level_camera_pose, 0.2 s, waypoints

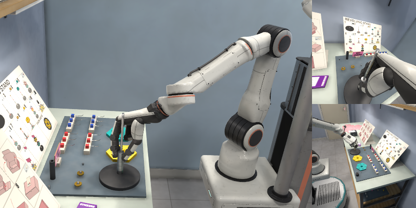R -62 614 967, -22 94 -26, -79 -2 61, 12, tips 21 50 176, 34 81 178, 9 85 178, -15 61 79, -31 60 72. Base. Camera 721, 4 40 92, 100 -9 0
R484653492478594474421498561012t500500500i500500500m500500500r500500500l500500500 B500500500

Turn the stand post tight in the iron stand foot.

R484654492472595484444498583000t501517494i498492497m500490496l501500500
